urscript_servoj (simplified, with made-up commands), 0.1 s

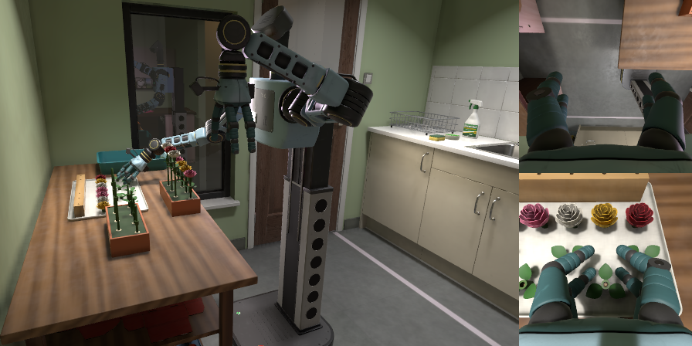R joints 14 44 1 52 79 -34 43, 565 -574 39, 76 -1 -65, -1 -100 0, 28, tips 19 -22 131, 19 22 131, -19 22 131, -19 -22 131. L joints 126 79 -99 94 -81 116 -73, 406 450 418, 0 0 -100, 0 -100 0, 112, tips 19 66 131, 19 -66 131, -19 -66 131, -19 66 131. Torso joints 752. Base. Camera 687 1165 578, -42 -86 -29, -90 43 3
right: servoj([0.2357, 0.7639, 0.0109, 0.9117, 1.3779, -0.6013, 0.7422])
right: rq_move(190)
right: set_thumb([0.019, -0.022, 0.131])
right: set_index([0.019, 0.022, 0.131])
right: set_middle([-0.019, 0.022, 0.131])
right: set_ring([-0.019, -0.022, 0.131])
left: servoj([2.2027, 1.3864, -1.7300, 1.6490, -1.4124, 2.0215, -1.2813])
left: rq_move(0)
left: set_thumb([0.019, 0.066, 0.131])
left: set_index([0.019, -0.066, 0.131])
left: set_middle([-0.019, -0.066, 0.131])
left: set_ring([-0.019, 0.066, 0.131])
set_torso([0.752])
set_base([0.000, 0.000, 0.0000])

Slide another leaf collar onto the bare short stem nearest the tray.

right: servoj([0.2356, 0.7645, 0.0106, 0.9125, 1.3768, -0.6012, 0.7444])
right: rq_move(211)
right: set_thumb([0.019, -0.018, 0.131])
right: set_index([0.019, 0.017, 0.131])
right: set_middle([-0.019, 0.018, 0.131])
right: set_ring([-0.019, -0.018, 0.131])
